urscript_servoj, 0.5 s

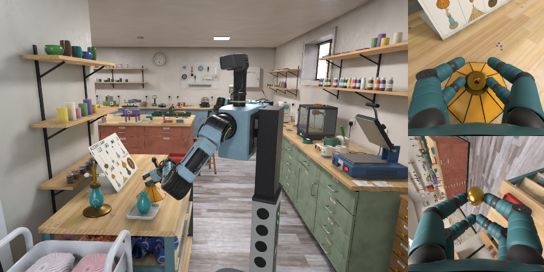R joints 75 107 -72 115 47 -62 -109, 456 -614 1147, 58 -57 -57, -34 47 -82, 19, tips 19 -18 131, 19 18 130, -19 6 127, -19 -6 127. L joints 22 44 -57 115 0 -49 144, 514 98 892, 77 -28 -58, -35 -94 0, 33, tips 19 25 131, 19 -24 131, -19 -25 131, -19 25 131. Torso joints 751. Base. Camera -315 1232 1441, 40 -89 -21, -91 -41 1
servoj([1.3153, 1.8643, -1.2516, 2.0095, 0.8265, -1.0851, -1.9078]) # right
rq_move(211) # right
set_thumb([0.019, -0.018, 0.131]) # right
set_index([0.019, 0.018, 0.130]) # right
set_middle([-0.019, 0.006, 0.127]) # right
set_ring([-0.019, -0.006, 0.127]) # right
servoj([0.3806, 0.7603, -0.9933, 2.0110, 0.0042, -0.8478, 2.5054]) # left
rq_move(181) # left
set_thumb([0.019, 0.025, 0.131]) # left
set_index([0.019, -0.024, 0.131]) # left
set_middle([-0.019, -0.025, 0.131]) # left
set_ring([-0.019, 0.025, 0.131]) # left
set_torso([0.751])
set_base([0.000, 0.000, 0.0000])

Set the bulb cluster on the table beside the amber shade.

servoj([1.3154, 1.8645, -1.2510, 2.0104, 0.8264, -1.0864, -1.9080]) # right
rq_move(245) # right
set_thumb([0.019, -0.004, 0.126]) # right
set_index([0.018, -0.006, 0.119]) # right
set_middle([-0.019, -0.004, 0.121]) # right
set_ring([-0.019, 0.005, 0.122]) # right
servoj([0.3744, 0.8723, -0.9233, 2.1779, 0.0825, -0.9437, 2.5124]) # left
rq_move(174) # left
set_index([0.019, -0.024, 0.130]) # left
set_middle([-0.019, -0.024, 0.130]) # left
set_ring([-0.019, 0.023, 0.131]) # left
set_base([0.000, 0.000, -0.0007])
